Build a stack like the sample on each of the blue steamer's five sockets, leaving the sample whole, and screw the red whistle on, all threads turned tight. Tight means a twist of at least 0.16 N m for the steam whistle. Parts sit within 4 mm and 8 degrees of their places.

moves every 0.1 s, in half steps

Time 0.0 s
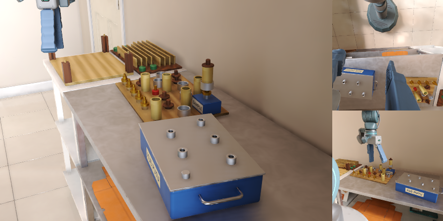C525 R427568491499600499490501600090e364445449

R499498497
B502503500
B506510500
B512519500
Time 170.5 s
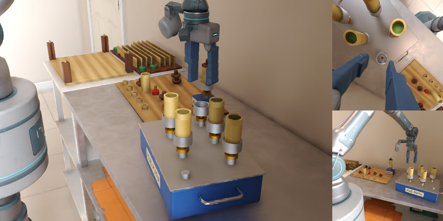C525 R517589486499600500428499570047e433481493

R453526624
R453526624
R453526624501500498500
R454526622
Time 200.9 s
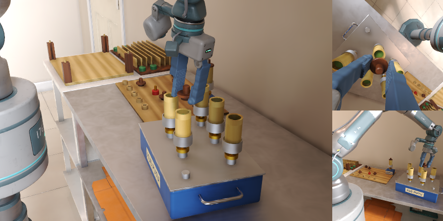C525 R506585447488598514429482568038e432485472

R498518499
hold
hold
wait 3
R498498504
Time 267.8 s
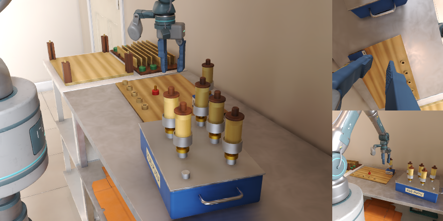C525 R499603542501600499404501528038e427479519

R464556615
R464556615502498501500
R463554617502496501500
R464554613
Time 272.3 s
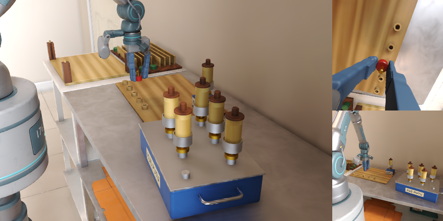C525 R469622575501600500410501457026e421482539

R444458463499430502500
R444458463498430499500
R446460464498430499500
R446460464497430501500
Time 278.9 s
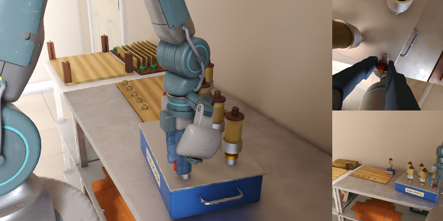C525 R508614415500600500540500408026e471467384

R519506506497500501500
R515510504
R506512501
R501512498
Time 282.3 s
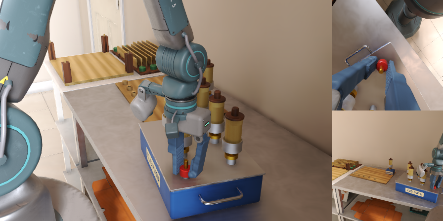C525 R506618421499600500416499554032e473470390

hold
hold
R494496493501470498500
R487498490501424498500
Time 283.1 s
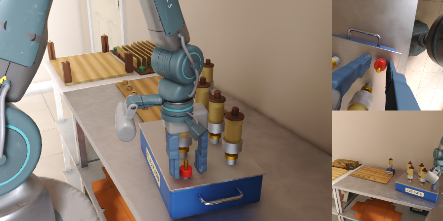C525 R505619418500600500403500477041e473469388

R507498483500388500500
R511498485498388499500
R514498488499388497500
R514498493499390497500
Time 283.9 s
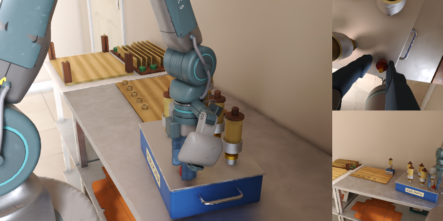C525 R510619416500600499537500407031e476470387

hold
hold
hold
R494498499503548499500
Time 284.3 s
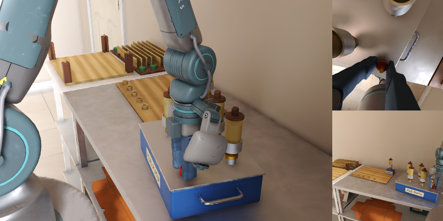C525 R511619416500600499540499408026e476470387

R487498499503594499500
R485498500503612499500
R486498503504612502500
R487498505504612502500
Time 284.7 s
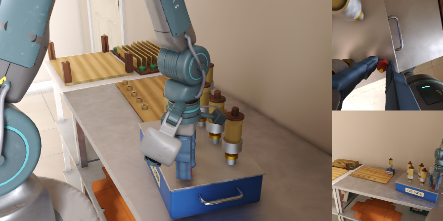C525 R508619416501600499465499406026e474470388

R488498508504614502500
R491498511504614500500
R493498512504612500500
R497498512504610500500
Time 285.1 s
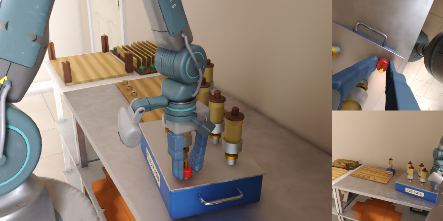C525 R506619418500600498406499465026e474470389

R499498513504610500500
R503498512503612499500
R504498511503604499515
R504498506503564499500
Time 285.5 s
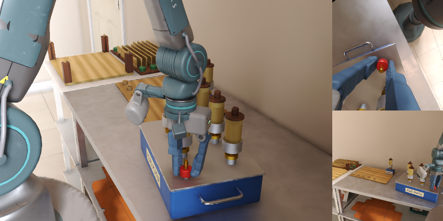C525 R507619421499600499411500545026e474470390

R502498501503522499500
hold
R499498497501498498500
hold
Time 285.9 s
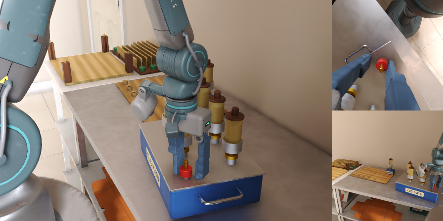C525 R507619421500600500416500554041e474470390

R499498497501490498500
R492498492500452500500
R487498486500410500500
R489498480500390500500
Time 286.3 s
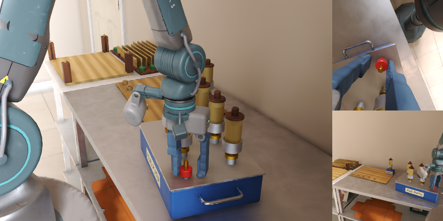C525 R506619420500600500402500522041e473470389

R495498481499388497500
R502498481499388497500
R505498483498388499500
R509498484498388499500
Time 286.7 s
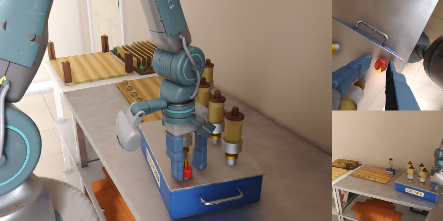C525 R506619416500600500419500441041e473469388

R510498487498388499500
R513498490498388499500
R516498494498388499500
R514498502500388500500
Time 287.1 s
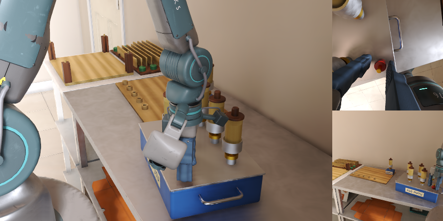C525 R509619415500600500491500400041e475470387

R510496507501396498460
R505496504501436498500
hold
R498498499500498500500
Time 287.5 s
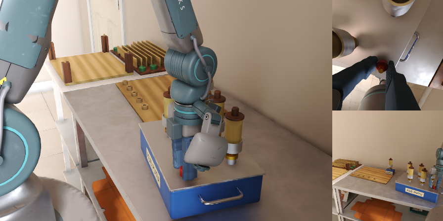C525 R511619416500600500540500408027e476470387

hold
hold
R494498498500548500500
R488498497500594500500
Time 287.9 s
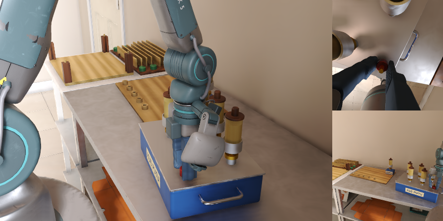C525 R510619416500600499527500404026e476470387

R487498501502612501500
R486498503502612501500
R487498505502612501500
R490498509502612501500
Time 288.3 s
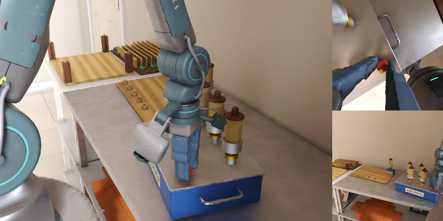C525 R508619416500600499445499416026e474470388

R492498509502612501500
R493498510503610499500
R497498512503610499500
R499498513504612500500
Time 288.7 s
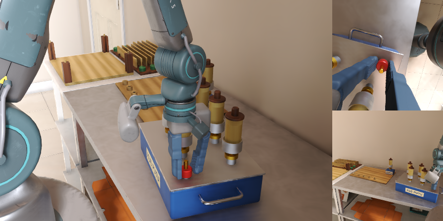C525 R506619418500600499401500485026e474470389

R502498512504612500500
R504498511503604499515
R504498506503564499500
R502498501503522499500
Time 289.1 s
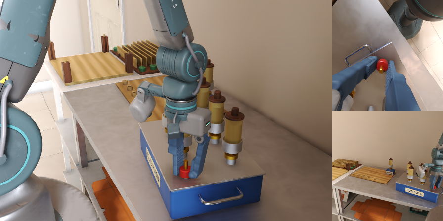C525 R507619421499600499415500553029e474470390

hold
R499498497501490498500
R494498493501452498500
R488498488501410498500
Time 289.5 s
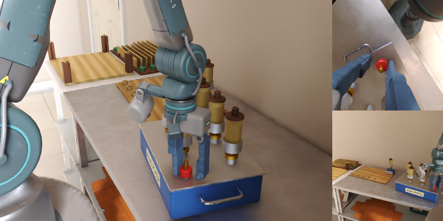C525 R506619421500600500409500541041e474470390

R490498483500390500500
R494496482500386500500
R502498481500388500500
R505498483499388497500
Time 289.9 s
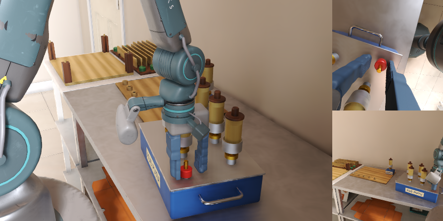C525 R506619417500600500409500460041e473469388

R509498484499388497500
R512498488498388499500
R513498490498388499500
R516498494498388499500
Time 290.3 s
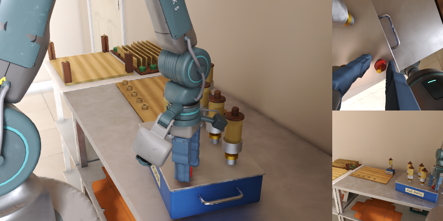C525 R508619415500600500470500405041e475469387

R514496502499388497500
R510498507501396498460
R505498504500436500500
R502498501500478500500
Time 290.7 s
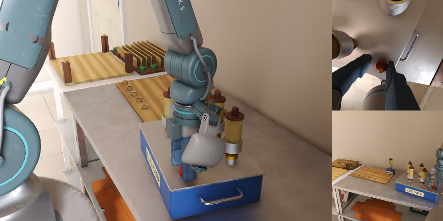C525 R511619416499600500539500408041e476470387

hold
hold
hold
hold
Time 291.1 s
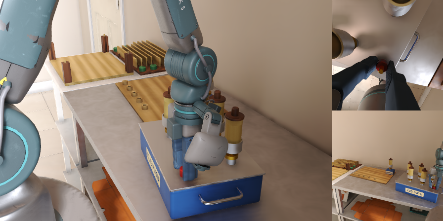C525 R511619416500600499540499408026e476470388

hold
R493498497503548499500
R488498497503594499500
R486498498502610501500
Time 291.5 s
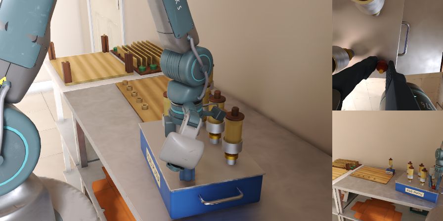C525 R509619415501600499496499400026e475470388

R486498503503612503500
R487498505504612502500
R489498506504612502500
R492498509504612502500
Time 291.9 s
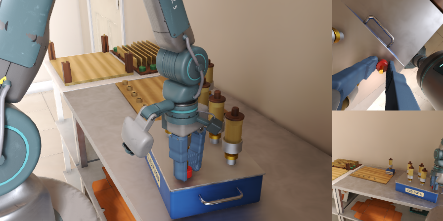C525 R507619417500600499422499437026e474470388

R493498510504612500500
R497498512504612500500
R499498513503612499500
R502498512503612499500
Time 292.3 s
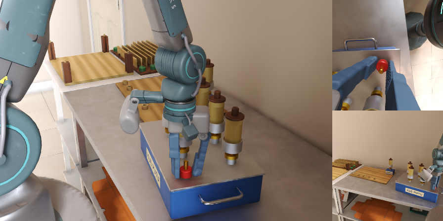C525 R506619419499600499400500506026e474470390

R504498511503604499515
R504498506503566499500
hold
hold
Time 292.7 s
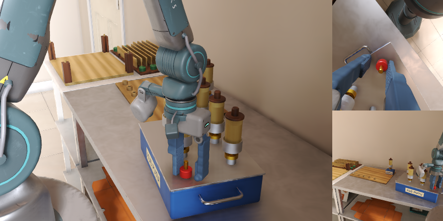C525 R507619421499600500416500554041e474470390

R499498497501490498500
R494498493501452498500
R490498489501410498500
R490498483500390500500
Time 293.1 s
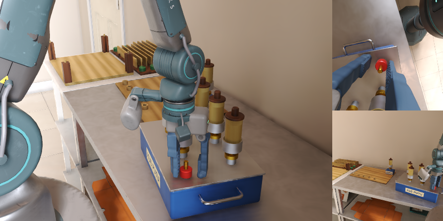C525 R506619419500600500401500511041e473470390

R495498481500388500500
R502498481498388499500
R507496483499388497500
R508498486500388500500
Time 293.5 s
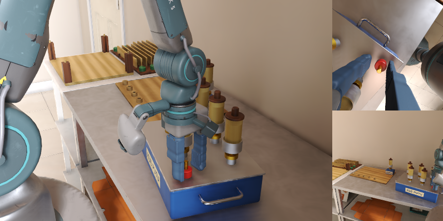C525 R506619416500600500426500433041e474469388

R510498487498388499500
R515498491499388497500
R516496494499388497500
R513498501498390499500
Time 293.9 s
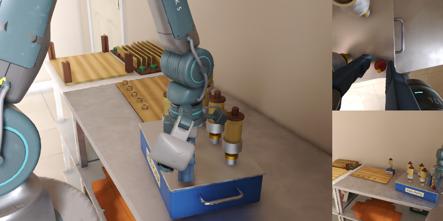C525 R510619415500600500502500400041e475470387

R510498507498398499460
R507498505500436500500
R502498501501478498500
R498498499501498498500
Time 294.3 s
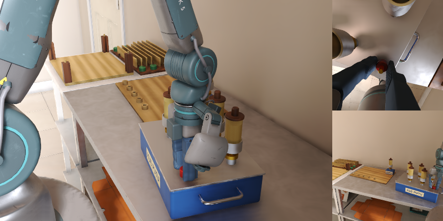C525 R511619416500600500540500408027e476470388

hold
hold
hold
hold
R493498497502546501500
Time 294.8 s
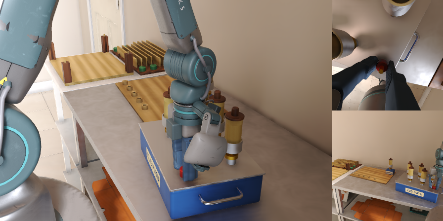C525 R511619416500600499536499407026e476470388

R488498497502594501500
R487498499502610501500
R487498501502612501500
R488498503504612502500
